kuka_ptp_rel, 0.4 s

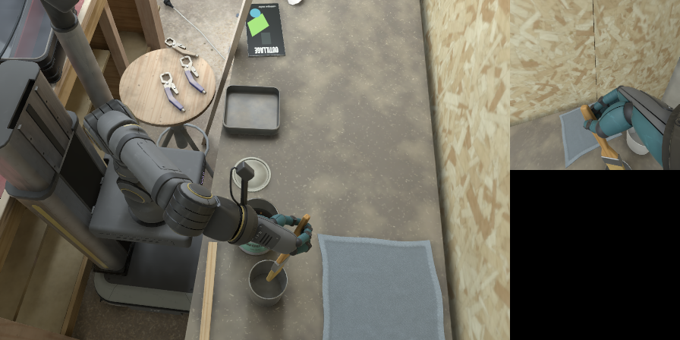R joints 15 -6 -28 78 38 67 12, 439 -179 321, 49 54 -68, 74 -67 0, 4, tips 13 31 104, 19 47 105, 4 48 105. Torso joints 329. Camera 365 -435 1015, -2 46 -89, 99 11 3

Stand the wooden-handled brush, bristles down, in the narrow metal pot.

PTP_REL {A1 0.21, A2 -0.28, A3 -0.20, A4 0.40, A5 0.29, A6 -0.48, A7 0.37}
GRIP(0.0)
